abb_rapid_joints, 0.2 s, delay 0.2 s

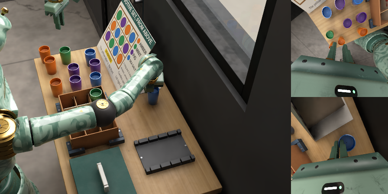R joints 102 9 -85 43 -109 84 -59, 723 -54 73, 15 33 -93, 92 -40 0, 5. L joints 139 57 -100 108 156 -126 48, 488 284 260, 0 0 -100, -75 -67 0, 20. Torso joints 169. Base. Camera 132 -1102 1258, 34 61 -71, 88 -47 2
T_ROB_R: MoveAbsJ [101.7,8.8,-85.1,43.0,-109.1,84.1,-58.7], vmax, fine, tool0;
T_ROB_R: g_MoveTo 5.4;
T_ROB_L: MoveAbsJ [139.4,57.0,-100.0,108.1,156.4,-125.8,47.8], vmax, fine, tool0;
T_ROB_L: g_MoveTo 20.1;
Set_torso [168.6];
Set_base [0.0,0.0,0.0];

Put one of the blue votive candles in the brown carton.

T_ROB_R: MoveAbsJ [107.5,9.2,-85.5,44.0,-108.2,89.6,-59.3], vmax, fine, tool0;
T_ROB_R: g_MoveTo 0.0;
